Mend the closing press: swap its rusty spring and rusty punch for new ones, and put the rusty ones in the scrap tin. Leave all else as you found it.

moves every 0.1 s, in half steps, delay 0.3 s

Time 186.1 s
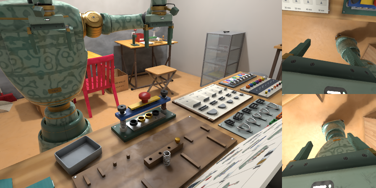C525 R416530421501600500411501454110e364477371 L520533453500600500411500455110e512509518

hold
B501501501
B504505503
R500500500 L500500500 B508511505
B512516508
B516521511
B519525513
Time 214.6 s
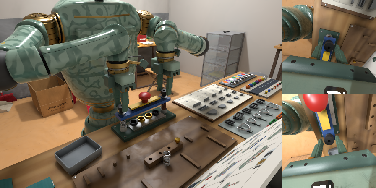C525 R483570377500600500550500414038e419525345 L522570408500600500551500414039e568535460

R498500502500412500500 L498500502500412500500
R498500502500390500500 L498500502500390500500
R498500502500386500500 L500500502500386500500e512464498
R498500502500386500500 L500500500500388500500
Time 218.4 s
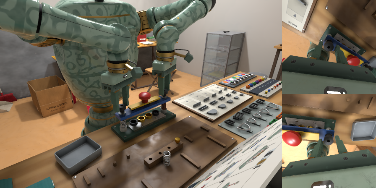C525 R483570377500600500430500429039e422493346 L522570408500600500431500428039e569491457

R500498500500614500500 L500500502500614498500e511542505
R500500502500614500500 L500500500500614498500
R500500500498614500500 L500500500500614500500
R500500500498614500500 L498500502502614500500
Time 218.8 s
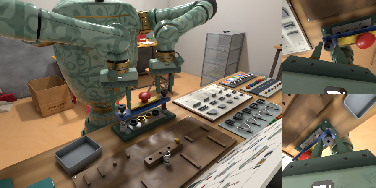C525 R483570377500600500400500493039e421496345 L522570408499600500400500492039e571497458

R500500502498614500500 L498500502500614498500
R498498502500614500500 L498500500500614498500
R498498500500614500500 L500500500500614500500
R500500500498614500500 L500500500500614500500e500540502
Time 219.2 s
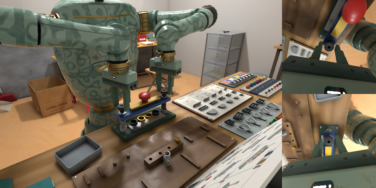C525 R483570377500600500428500569039e421500344 L522570408500600500427500569039e572505459

R500500500498614500500 L500500502500612500500
R500500502498614500500 L500500502500614498500
R498498502498614500500 L500498500500614498500
R500498502500614500500 L498498500500614500500e496538501
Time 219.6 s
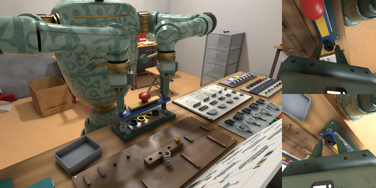C525 R483570377500600500503500600039e420505344 L522570408500600500502500600039e573512459

R500500500500614500500 L498500500500614500500
R500500500498612500500 L498500500500612500500
R498500502498614500500 L500500500500612498500
R498500502500614500500 L500500502500614498500e492540501
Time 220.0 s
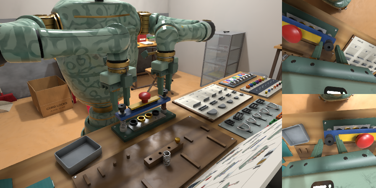C525 R483569377500600500576500565039e419511344 L522570408500600500575500566039e572519460

R500500500500614500500 L500500502500614500500
R500498500500614500500 L500500502502614500500
R500498502500614502500 L500500500500614500500
R498500502500614502500 L498500500500614500500e484540498
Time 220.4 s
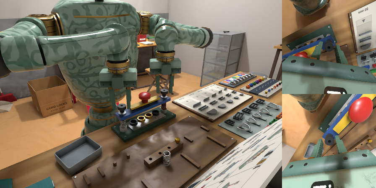C525 R483570377500600500599500488039e419517344 L522570408500600500599500490039e571527460

R500500500498606500461 L498500500500606500461
R500500500498566500500 L498500502500566498500
R498500502500516500500 L500500502500516498500
R498500502500456500500 L500500502500456500500
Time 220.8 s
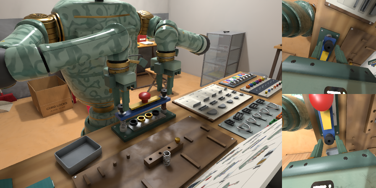C525 R483569377500600500558500419039e419524345 L522570408500600500559500419039e569535460

R498500502500410500500 L500498502500410500500e512474500
R498500502502388500500 L500498502500388500500
R498500502500382500500 L500498502500384500500
R498500502500384500500 L500498502500386500500
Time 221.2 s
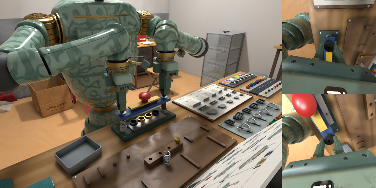C525 R483569377500600500551499414028e419524345 L522570408500600500553500415029e569535460

R498500502500384502500 L500498502500386500500e508462499
R496500503500384500500 L500498502500384500500
R496500503500384500500 L500498500500384500500
R496500503500384502500 L500498500500386500500
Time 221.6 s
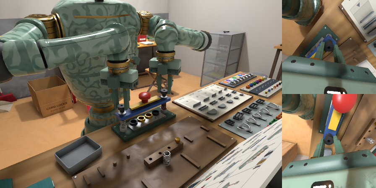C525 R483569377500600500595500470028e419519344 L522570408500600500596500471029e571528460

R496500503500384502500 L500498502500386500500
R496500503500384500500 L500498502500386500500e504468499
R496500503500384502500 L500498502500386500500
R496500503500386502500 L500498502498386500500
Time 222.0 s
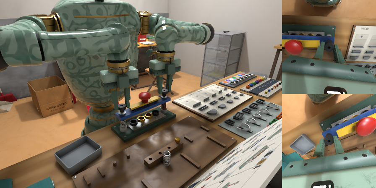C525 R483569377500600500586500550028e420512344 L522570408500600500586500552029e572520459

R494500501502386502500 L500498502498386500500
R494500501500384502500 L500498500500386500500
R494500501500384502500 L500498500500386500500
R494500501500384502500 L500496502500386500500
